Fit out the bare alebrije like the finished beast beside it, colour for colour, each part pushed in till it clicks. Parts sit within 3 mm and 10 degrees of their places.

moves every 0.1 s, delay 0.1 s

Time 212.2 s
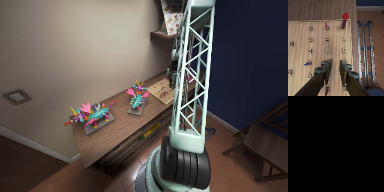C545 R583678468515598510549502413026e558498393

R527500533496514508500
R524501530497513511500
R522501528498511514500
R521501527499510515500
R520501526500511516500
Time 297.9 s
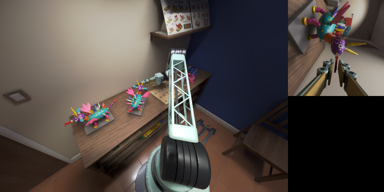C545 R499666469409500458500400500016e562576429

R521499510
R519497507
R516491501500501501540
R516481494500500501540
R518472489500500501540
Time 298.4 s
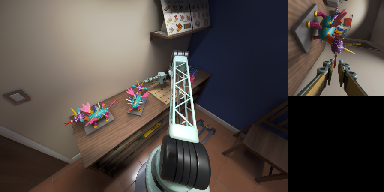C545 R508664472409500458500400500016e568579429

R520466486500500500538
R520466484
R517470486
R513478489
R509485493
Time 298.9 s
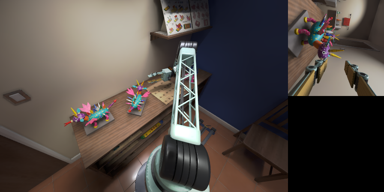C545 R518648466409500459501400500060e575561423

R504492496
R501496499500499500500
hold
hold
hold
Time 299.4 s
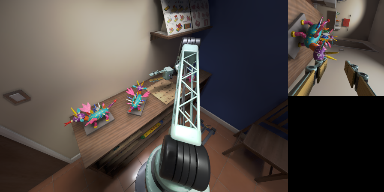C545 R520644464409500459500400500060e576557422

hold
hold
hold
hold
hold
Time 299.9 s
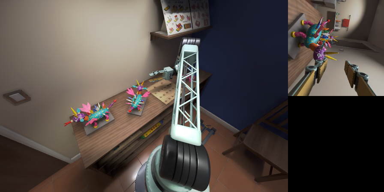C545 R520644464409500458500400500060e576557422

hold
hold
hold
hold
hold
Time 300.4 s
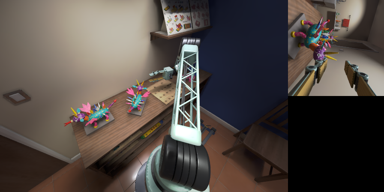C545 R520644464409500458500400500060e576557422

done
